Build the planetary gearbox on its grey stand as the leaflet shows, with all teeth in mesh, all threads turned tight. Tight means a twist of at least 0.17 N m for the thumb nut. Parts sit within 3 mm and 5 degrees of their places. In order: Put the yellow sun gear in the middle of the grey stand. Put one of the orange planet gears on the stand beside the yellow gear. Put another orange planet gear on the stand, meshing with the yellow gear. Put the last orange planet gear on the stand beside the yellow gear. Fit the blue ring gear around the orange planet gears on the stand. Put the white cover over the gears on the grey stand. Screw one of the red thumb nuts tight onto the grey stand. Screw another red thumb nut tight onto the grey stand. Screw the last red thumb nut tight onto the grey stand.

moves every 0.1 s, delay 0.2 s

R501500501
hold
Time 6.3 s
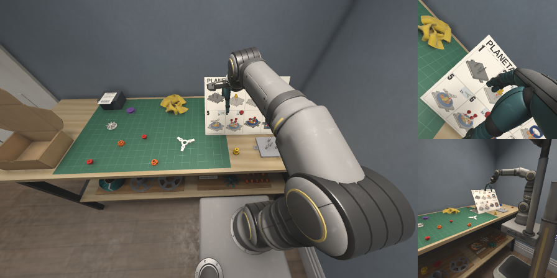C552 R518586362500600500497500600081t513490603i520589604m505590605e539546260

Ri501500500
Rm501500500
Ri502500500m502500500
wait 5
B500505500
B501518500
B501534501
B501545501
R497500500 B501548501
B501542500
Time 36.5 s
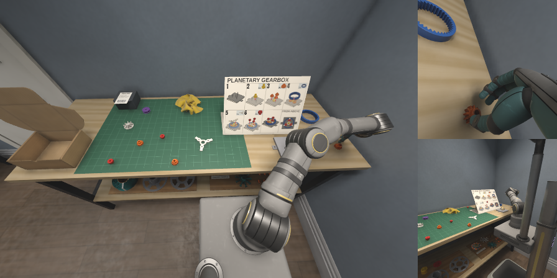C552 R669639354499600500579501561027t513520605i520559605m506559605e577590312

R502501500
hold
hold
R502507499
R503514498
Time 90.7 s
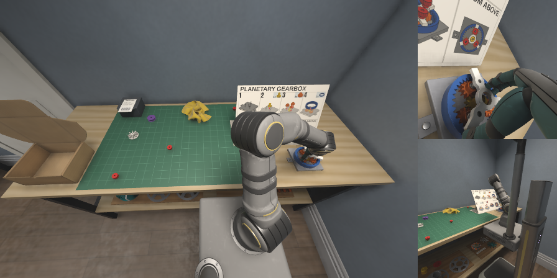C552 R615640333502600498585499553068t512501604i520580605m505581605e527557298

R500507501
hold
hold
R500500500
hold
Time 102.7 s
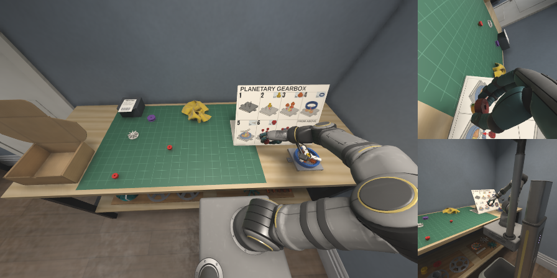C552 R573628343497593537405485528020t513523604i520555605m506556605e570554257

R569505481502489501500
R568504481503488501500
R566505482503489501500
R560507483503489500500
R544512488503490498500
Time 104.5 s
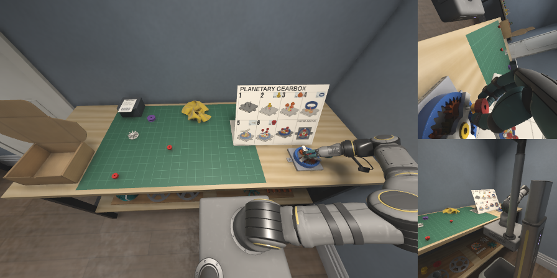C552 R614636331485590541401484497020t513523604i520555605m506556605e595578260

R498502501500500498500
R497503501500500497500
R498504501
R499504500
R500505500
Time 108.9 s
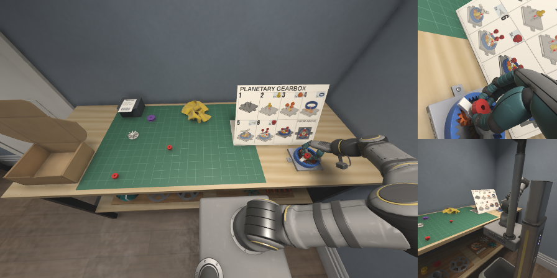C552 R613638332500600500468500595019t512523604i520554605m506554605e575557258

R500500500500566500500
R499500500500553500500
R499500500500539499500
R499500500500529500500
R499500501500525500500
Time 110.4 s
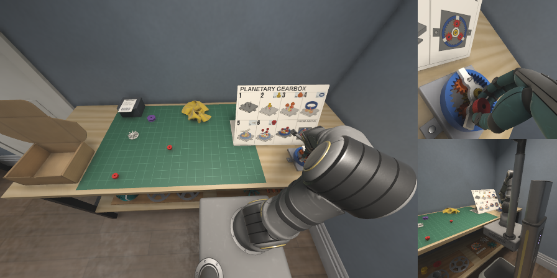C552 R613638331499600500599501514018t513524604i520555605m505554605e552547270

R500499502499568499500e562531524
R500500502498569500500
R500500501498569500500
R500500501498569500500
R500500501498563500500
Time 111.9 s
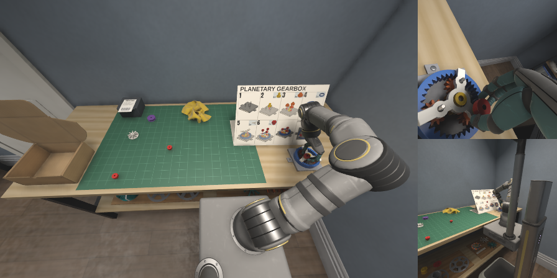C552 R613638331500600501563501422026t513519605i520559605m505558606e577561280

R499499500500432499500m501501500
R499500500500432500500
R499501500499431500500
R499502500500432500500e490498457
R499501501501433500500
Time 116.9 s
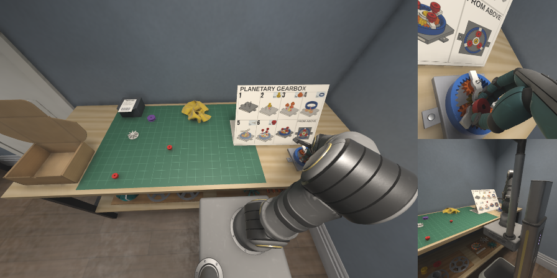C552 R613638331498600500586501551018t513524604i520555605m506555605e548547269

R500500501499544499500
R500499501500554499500
R500499501500562499500e554520516
R500499501499567499500
R500500501499568500500e559535528
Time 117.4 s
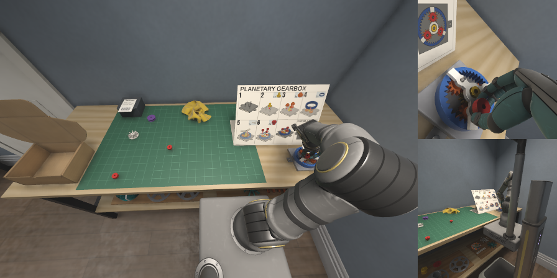C552 R613638331499600501598501481018t513523604i520555605m505554605e560550272

R500500501498569500500
R500500501498569500500
R500500501498569500500
R499500501499558500500
R499500501499537500500
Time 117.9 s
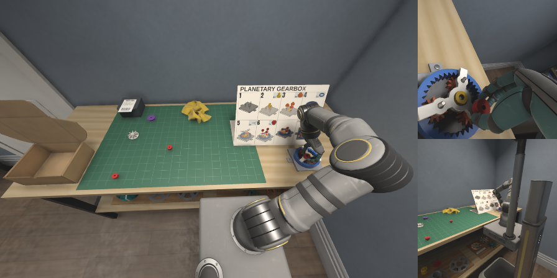C552 R613638331500600501532501405018t513523604i520554605m505554605e580565285

R500499500499518500500t501506499i500497499m500497499
R500499500499507500500t500501500i500499500m500499500
R500500500500493500500t500499500i500501500m500501500
R500500501500469500500t500499500i500502500m500502500
R500500501500447500500t500498500i500502500m500502500
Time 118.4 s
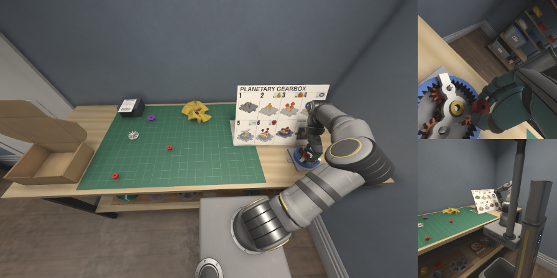C552 R613638331500600500501500400021t513522604i520555605m505555605e583570288

R500499501500435500500t500497500i500503500m500503500
R500499500500432500500m500503500e471466468
R500499500500432499500i500502500
R499499500500432499500i500502500
R499499500500432500500m500501500
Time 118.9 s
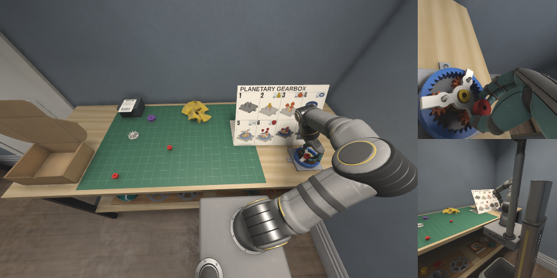C552 R613638332500600501579501439027t513519604i520559605m505559605e573557277

R499500500500432500500
R499501500500431500500
R499502500500432500500
R500501501500433500500m501500500e518509453
R502498501501435500500e552530432
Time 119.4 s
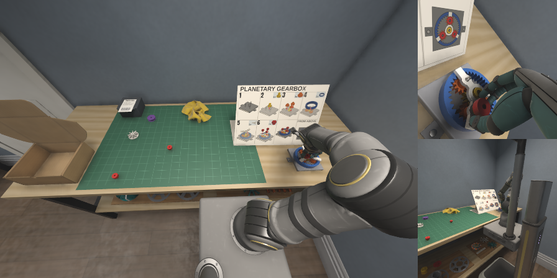C552 R613639331499600499592501538029t513519604i520560605m505560605e556548263

R503496501502435500500e570553423
R503496501502435500500e571570434
R501499501502433501500e568582455
R500500502501431501500
R500501501501430500500
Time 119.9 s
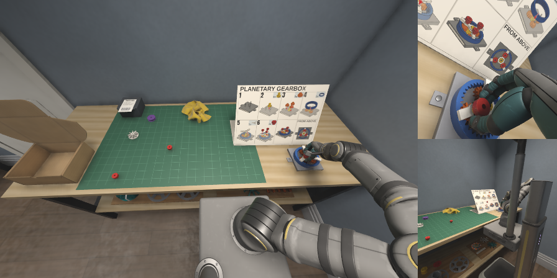C552 R613638331500600499518501598029t513519604i520560605m506560605e582570236

R500502501500431500500e537543531
R499502501500431500500e526518548
R499500501500431500500e519507558
R499499501500431500500e514504564
R499500501500431500500e506498567
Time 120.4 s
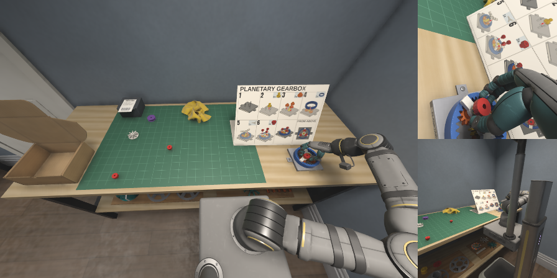C552 R613638331500600500424500565029t513519604i520560605m506560605e599589248

R499499501500431500500e498492567
R500499501500431499500e491490563
R500498501500431499500e487490555
R500498501499438499500t500504500i500496500m500496500e486491542
R500498500499458499500t500505500i500494500m500495500
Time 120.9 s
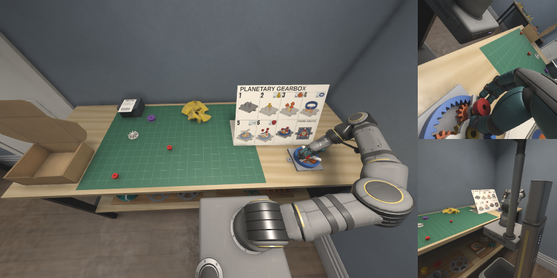C552 R613639331499600501406499466029t513519604i520560605m506560605e598587275

R500499500499478499500m500495500
Rt499500500i500494500m500495500
Ri499499500m500495500
Rt500504499i499498499m500499499
R501500500500500499500t501510498i499496499m499498499
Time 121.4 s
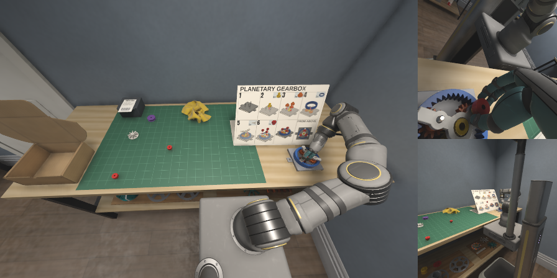C552 R613638331499600500426499433021t513521605i521555606m506554606e596586282

hold
R500499500500507500500m500497499
R500500500500528500500i499495498m500496498
R500500500500549500500
R500500500500562500500e503489463
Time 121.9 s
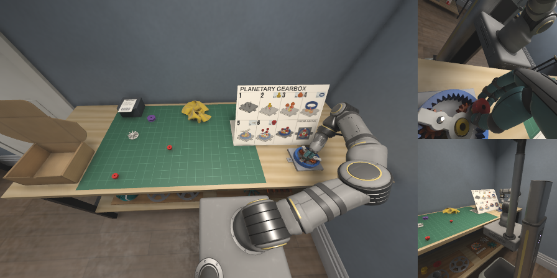C552 R613638331500600500419500441019t513523604i520554606m505554605e597586280

R500499500500567500500t501510498
R500499501500569500500i499495499m500495499
R500499501500569501500t502511497i499494499
R500499501501569501500m500495498e476466451
R500499500501569501500
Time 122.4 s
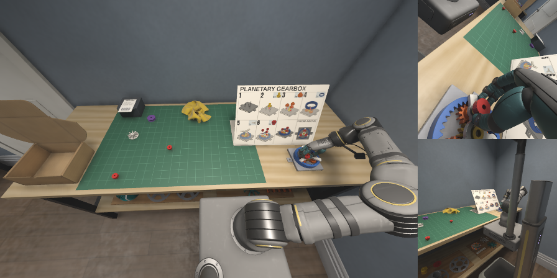C552 R613638332501600500406501535019t512523604i520554605m505554605e596579262

R499499500500568500500
R499500500500568500500
R500500501500568500500
R500500501500568500500e436453516
R499500501500568500500
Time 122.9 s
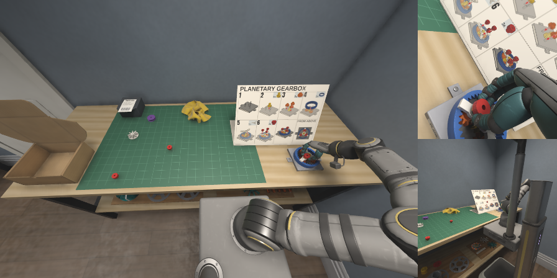C552 R613638332500600500483500599019t512523604i520554606m505554605e577560249

R499501500500564500500
R500500500500551499500t504511497
R500499500500537499500
R499499501500528499500
R499499501500525500500
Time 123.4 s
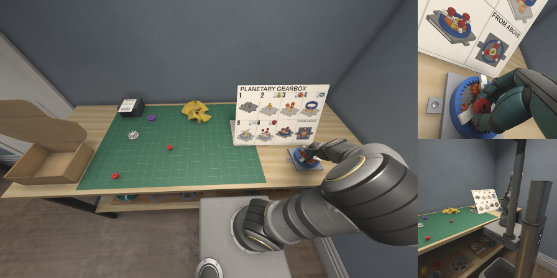C552 R613639331499600500565501576018t512523604i520555606m505554605e552547266

R499499501500526500500
R499500501500529500500
R499500501499534500500
R500500501499537499500e514502503
R500499501499542499500
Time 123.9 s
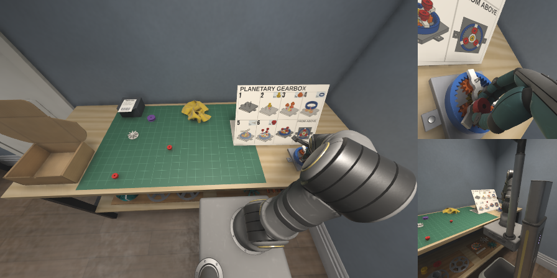C552 R613639331499600500591501542018t512524604i520555606m505555605e548547269

R500499501500551499500e542511506
R500499502500561499500
R500499502500566500500e560527521
R500499501499568500500
R500500501499569500500e550539530
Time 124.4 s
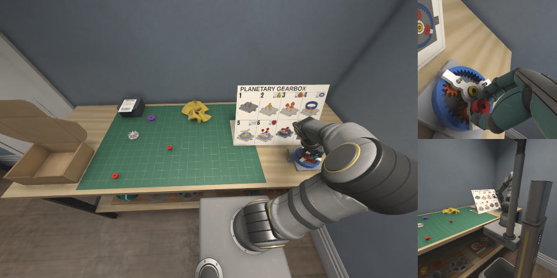C552 R613639331500600501594501465019t513523604i520555606m505554605e565552274

R500500501499569500500
R500500501499569501500
R499500501499560501500
R499500501499540501500
R500499501499520501500t502506499i499496499m500497499
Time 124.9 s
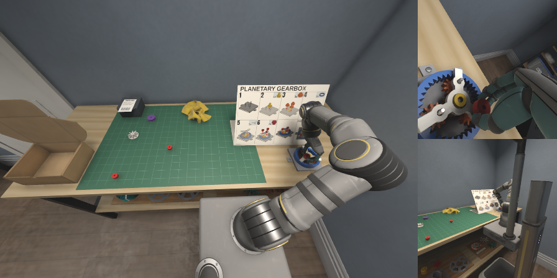C552 R613638331500600501519501402019t512523604i520554606m505554605e582567286

Rt500501500i500499500m500499500
R500500500500494501500t500499500i500501500m500501500
R500500500500472500500t500499500i500502500m500502500
R500500500500450500500t500498500i500502500m500502500
R500499501500437500500t500498500i500503500m500503500
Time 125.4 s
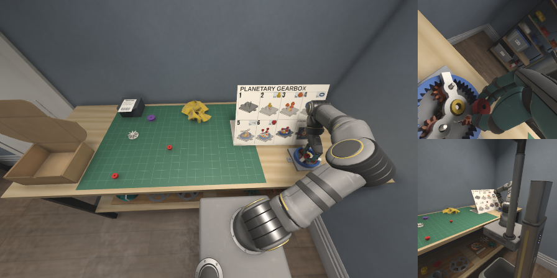C552 R613639331500600500512500401022t512521604i520556606m505556605e583569286

R499499500500432500500t500497500i500503500m500503500
R499499500500432500500t500498500i500504500e468466463
R499499500500432500500i500502500
R499499500500432500500m500501500
R499500500500431500500
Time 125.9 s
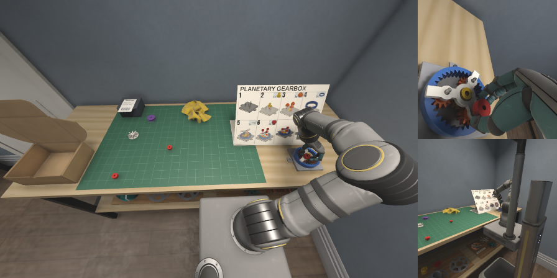C552 R613638331499600500590501457029t512519604i520560606m506559605e571555273

R499501500500431500500t501500500
R499501501500433500500
R500500501501436500500e524515445
R502498501502439500500
R503496501503441500500i500500499
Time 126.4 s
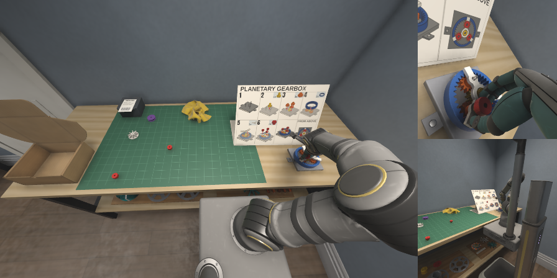C552 R613639331499600498583502556029t513519604i520561606m506560605e562550256

R503497501502441500500
R501499501501438500500
R500501501500435500500e550581486
R500502501500432500500e537553512
R499502501500431500500e527522533
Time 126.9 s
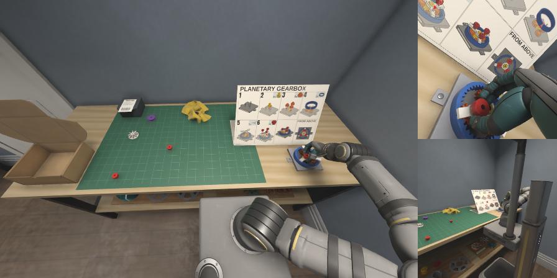C552 R613638331500600500506500600029t513519604i520560605m506560605e589583232

R499500501500431500500e522506547
R499499502501431500500e519502556
R500499502501431500500e515501562
R500499501500431500500e509499566
R500499501500431500500e501495566
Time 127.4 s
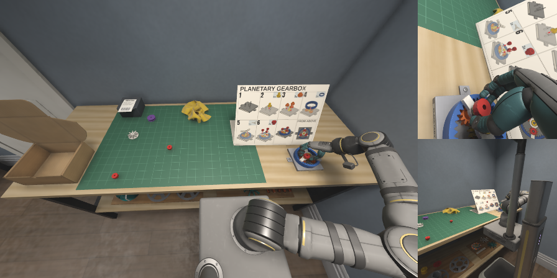C552 R613638331500600500416500555029t513519604i520560605m506560605e599589251

R499499501500431499500e495492565
R499499501500431499500e488489559
R500499500499432499500t500501500m500499500e485489550
R500499500499448499500t500504500i500496500m500495500
R500499500499469499500
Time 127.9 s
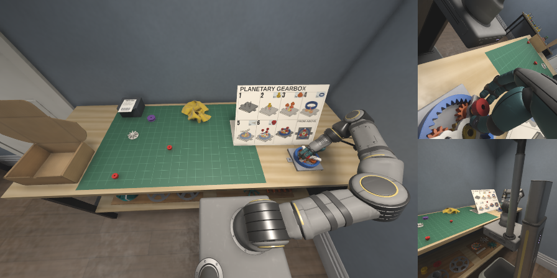C552 R613638331499600501411499455029t513519604i520560605m506560605e598586278

Rt500504500i500496500m500495500
Rt500499500i500496500m500495500
Ri500496500m500495500
Ri500496500m500500499
Rt500503500i499500500m500498499
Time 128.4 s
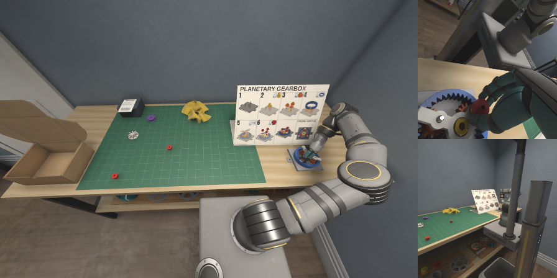C552 R613638331499600500426499433021t513520604i520555605m506554606e596586282

Rt500507499i499499500m500497499
R501500501500516499500t500510498i499497499m500495499
R500500500500539500500t500507498
R500500500500558500500t501507499i500496499m499494498
R500499500500566500500i500496499e502487458
R500499500500568500500t502509498m499493498
